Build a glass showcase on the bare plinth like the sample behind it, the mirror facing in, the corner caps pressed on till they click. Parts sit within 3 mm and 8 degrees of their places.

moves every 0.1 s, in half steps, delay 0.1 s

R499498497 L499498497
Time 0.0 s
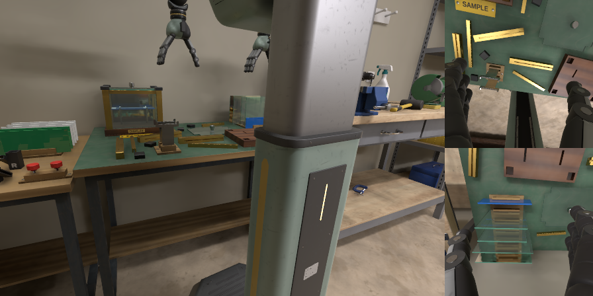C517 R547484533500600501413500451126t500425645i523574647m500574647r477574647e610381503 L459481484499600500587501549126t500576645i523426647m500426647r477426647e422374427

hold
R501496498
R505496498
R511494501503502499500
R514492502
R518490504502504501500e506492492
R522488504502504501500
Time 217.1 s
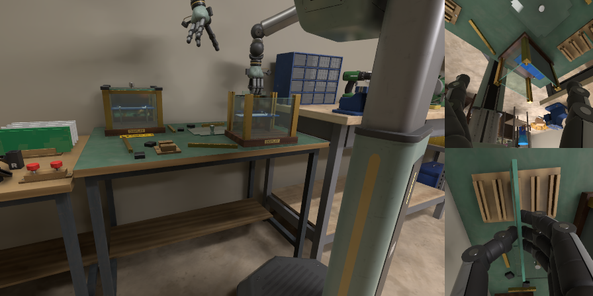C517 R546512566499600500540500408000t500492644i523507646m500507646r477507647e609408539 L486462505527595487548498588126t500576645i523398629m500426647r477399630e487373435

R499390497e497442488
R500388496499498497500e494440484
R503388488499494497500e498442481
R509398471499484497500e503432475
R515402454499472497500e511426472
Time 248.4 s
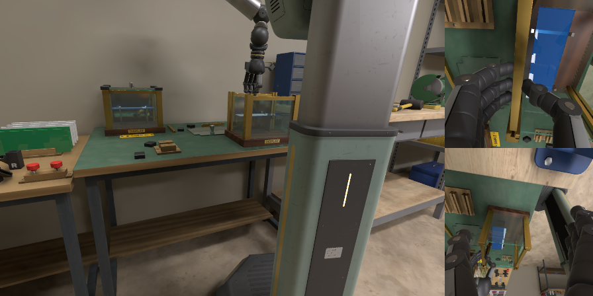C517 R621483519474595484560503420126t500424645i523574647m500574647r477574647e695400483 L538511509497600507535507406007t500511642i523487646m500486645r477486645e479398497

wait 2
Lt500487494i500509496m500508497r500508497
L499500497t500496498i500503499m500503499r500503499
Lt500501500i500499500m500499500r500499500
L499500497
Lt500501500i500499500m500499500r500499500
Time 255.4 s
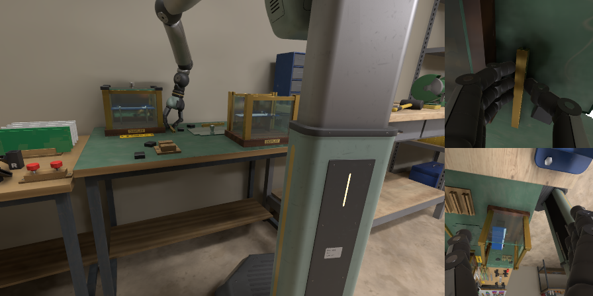C517 R621483519474595484560503420126t500424645i523574647m500574647r477574647e695400483 L438554530476597490589526539011t500515645i523487647m500487647r477487647e450437480

L501492498t500484493i500508497m500507498r500507498
L501470498
L501442498i500509497m500508497r500508497
L501416498
L501402498
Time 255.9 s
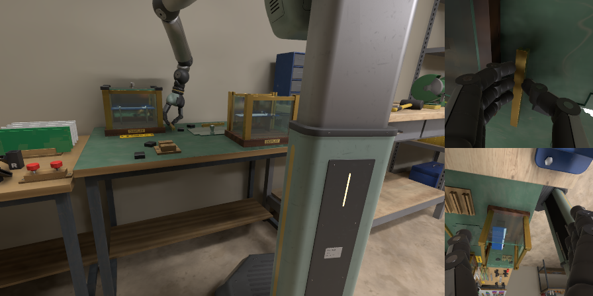C517 R621483519474595484560503420126t500424645i523574647m500574647r477574647e695400483 L439548530476597490589526539008t500512644i523487646m500487646r477486647e448433479

L501396498
L504396497
L509398495498500499500
L515400492e494440488
L530404483498500499500e500432491
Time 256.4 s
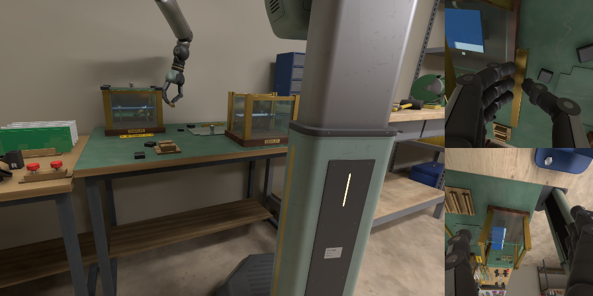C517 R621483519474595484560503420126t500424645i523574647m500574647r477574647e695400483 L439521530476597490589526538008t500513644i523487647m500487646r477487646e441418473

L549416472499500497500e504430491
L566432463497500496500e510432494
L579450455e512446497
L585470452496502498500e516458503
L588484451497502496500e516472508
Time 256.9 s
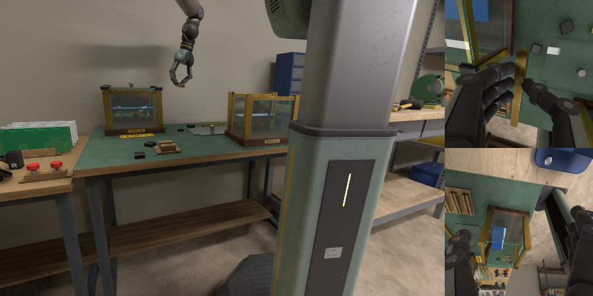C517 R621483519474595484560503420126t500424645i523574647m500574647r477574647e695400483 L454500522478597490589525538008t500513644i523487647m500487646r477487646e442399469

L590492450497502496500e515484511
L588498449497502496500e516490517
L592500446e528480524
L592498446497500496500e534476527
L591498448498500495500e534484527
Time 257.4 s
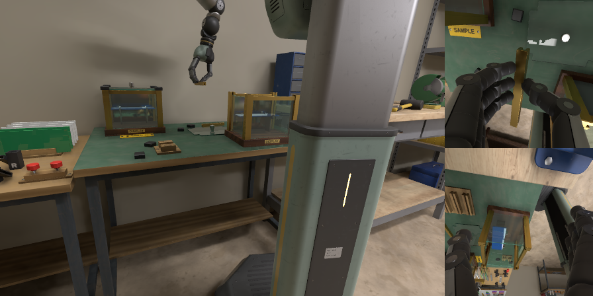C517 R621483519474595484560503420126t500424645i523574647m500574647r477574647e695400483 L478498508479597488590524536008t500513644i523487647m500487646r477487646e447393472

L590498450498502495500e534496532
L588498449497502496500e538500536
L588498449497502496500e546500539
L589500447e553500543
L583502451499500497500e554502541
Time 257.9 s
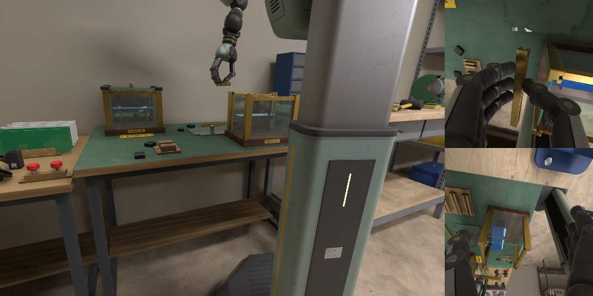C517 R621483519474595484560503420126t500424645i523574647m500574647r477574647e695400483 L503498494482597487592522534008t500513644i523487647m500487646r477487646e457391481

L565506462497500496500
L543510474
L520510485
L503508495
L496504498501500498500
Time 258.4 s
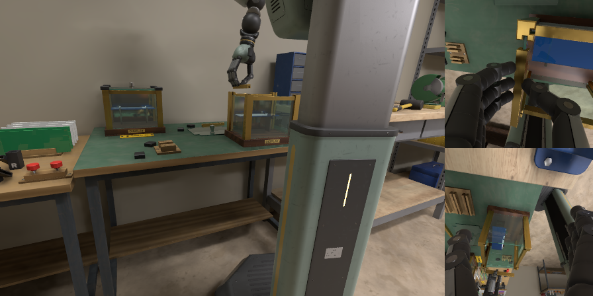C517 R621483519474595484560503420126t500424645i523574647m500574647r477574647e695400483 L519500486483598486592521533008t500513644i523487647m500487646r477487646e468392490

hold
Lt500487495r500509497
hold
hold
hold
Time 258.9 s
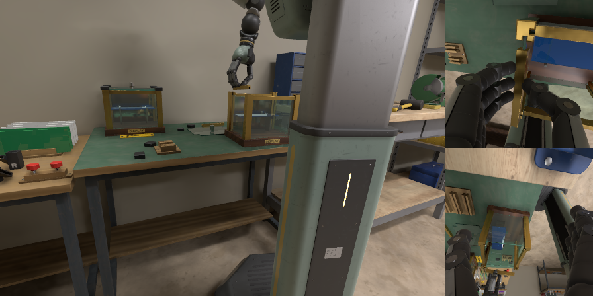C517 R621483519474595484560503420126t500424645i523574647m500574647r477574647e695400483 L519501486484598486592520533008t500513644i523488647m500487646r477487646e468393490

L496498498
L495498497
Lt500491496i500505499m500505499
Lr500502500
L499500497
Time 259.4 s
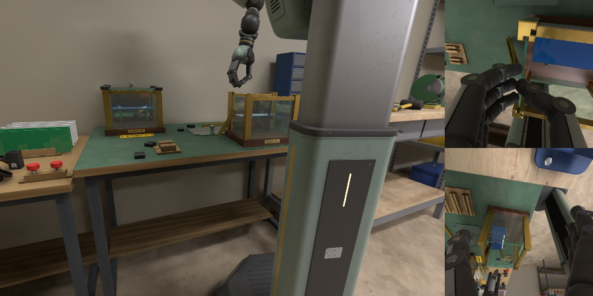C517 R621483519474595484560503420126t500424645i523574647m500574647r477574647e695400483 L518501486484598486592520533000t500504641i523496644m500490645r477495644e467393489

Lt500505504i500497503m500500501r500497503
Lt500503504i500499503m500503501r500499503
Lt500502503r500500502
Lm500505500r500502500
Lm500501500r500501500
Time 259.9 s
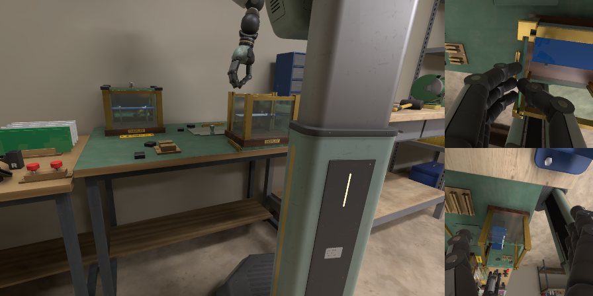C517 R621483519474595484560503420126t500424645i523574647m500574647r477574647e695400483 L518501486484598486592520533000t500506645i523495647m500491647r477494647e467393490

Lt500493497i500504498m500505498r500503499 B496504504
Lt500495498i500502499m500503498r500502499 B500500500
Lt500497499m500503499r500501500
Lt500498499
hold
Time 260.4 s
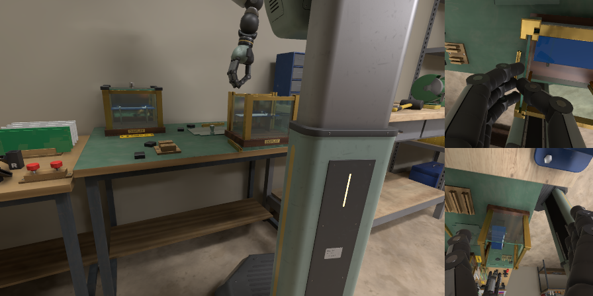C517 R620483518474595484560503420126t500424645i523574647m500574647r477574647e695400483 L518501485484598486592520533000t500505644i523498646m500491647r477497646e467393490

hold
hold
hold
hold
hold
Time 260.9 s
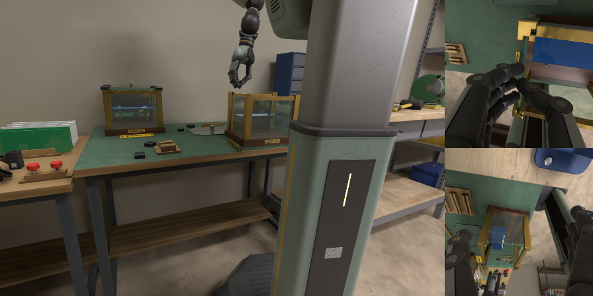C517 R621483518474595484560503420126t500424645i523574647m500574647r477574647e695400483 L518501486484598486592520533000t500505644i523498646m500491647r477496646e467393490

hold
hold
hold
hold
hold
hold
